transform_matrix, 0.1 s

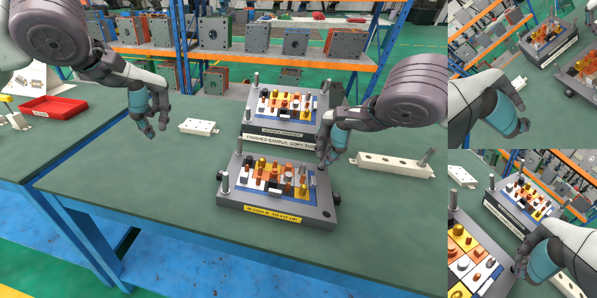R 737 -115 85, 1 0 -100, 96 27 1, 5, tips 21 43 153, 34 68 155, 9 69 154. L 614 299 170, 0 0 -100, -99 16 0, 6, tips 21 -39 153, 23 -78 155, 9 -54 92. Base. Camera 260 25 427, 76 23 -61, 29 -96 0
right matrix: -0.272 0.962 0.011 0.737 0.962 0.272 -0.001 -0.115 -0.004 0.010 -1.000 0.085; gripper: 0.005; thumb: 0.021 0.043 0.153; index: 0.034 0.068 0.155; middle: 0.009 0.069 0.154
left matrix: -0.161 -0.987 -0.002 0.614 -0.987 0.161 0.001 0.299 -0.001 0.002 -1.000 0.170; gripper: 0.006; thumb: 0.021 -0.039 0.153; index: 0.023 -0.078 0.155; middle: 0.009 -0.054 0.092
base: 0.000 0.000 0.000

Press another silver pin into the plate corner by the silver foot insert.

right matrix: -0.264 0.964 0.029 0.736 0.964 0.264 -0.006 -0.114 -0.013 0.027 -1.000 0.083; gripper: 0.000; thumb: 0.023 0.054 0.150; index: 0.032 0.061 0.152; middle: 0.009 0.064 0.152
left matrix: -0.162 -0.987 -0.002 0.613 -0.987 0.162 0.001 0.299 -0.001 0.002 -1.000 0.170; thumb: 0.021 -0.038 0.153; index: 0.023 -0.077 0.155; middle: 0.008 -0.054 0.093
